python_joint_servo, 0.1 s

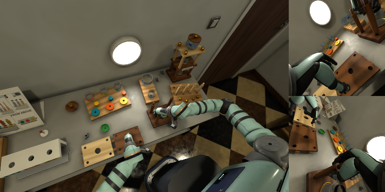R joints 51 41 -51 114 63 -91 73, 470 -70 170, 0 0 -100, 90 43 0, 16, tips 12 24 104, 20 52 105, 6 52 105. L joints 53 60 -65 123 56 -79 90, 449 159 143, 0 0 -100, -97 23 0, 43, tips 13 -1 105, 13 -78 106, 5 -37 62. Torso joints 285. Base. Camera 306 228 965, 36 -34 -87, -58 -81 7
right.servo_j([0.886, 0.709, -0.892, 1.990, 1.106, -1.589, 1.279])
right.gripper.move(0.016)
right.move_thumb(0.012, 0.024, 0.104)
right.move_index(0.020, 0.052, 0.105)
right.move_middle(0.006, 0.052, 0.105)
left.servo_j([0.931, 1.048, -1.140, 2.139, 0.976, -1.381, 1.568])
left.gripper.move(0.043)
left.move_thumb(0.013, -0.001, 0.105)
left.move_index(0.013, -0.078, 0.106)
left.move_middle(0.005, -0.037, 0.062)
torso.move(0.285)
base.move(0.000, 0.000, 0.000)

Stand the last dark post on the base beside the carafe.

right.servo_j([0.869, 0.702, -0.900, 1.978, 1.076, -1.567, 1.267])
right.gripper.move(0.000)
right.move_thumb(0.013, 0.034, 0.101)
right.move_index(0.019, 0.049, 0.104)
right.move_middle(0.006, 0.045, 0.102)
left.move_thumb(0.013, -0.001, 0.104)
left.move_middle(0.005, -0.037, 0.063)
